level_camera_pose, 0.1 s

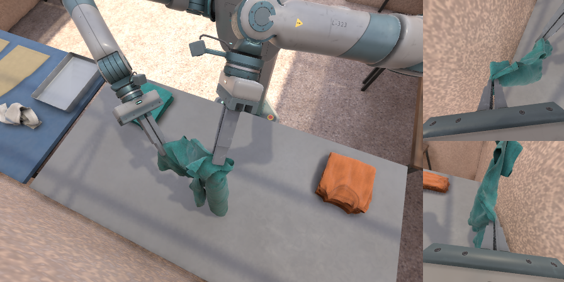R -175 594 236, 43 56 -71, -69 -29 -66, 3. L -11 430 154, -27 69 -67, -19 64 74, 5. Base. Camera 979, -5 91 40, 100 6 0
R456648309543556429431471434003 L497608289473569433481564574005 B500500500

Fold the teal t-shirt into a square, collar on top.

R452642311534562429433463435004 L498608289471570435487565575007
